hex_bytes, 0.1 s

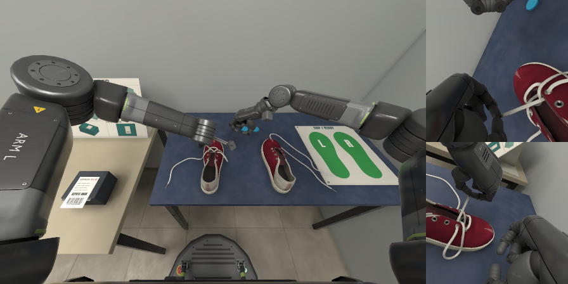R 117 441 430, -4 100 -8, -88 0 47, 5, tips 18 32 106, 18 62 108, 7 43 74, -10 40 66, -22 39 59. L -50 486 410, -32 94 8, -27 -1 -96, 0, tips 17 -39 107, 19 -52 109, 7 -44 68, -10 -41 60, -22 -40 55. Base. Head 0 46. Camera 601, 0 76 65, 100 0 0

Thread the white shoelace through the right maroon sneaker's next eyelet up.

800800800800800800EFD800800800800800800800800800800800800800800800800800800800800800FF5800800800800800800800800800800800800800800800800800800800800
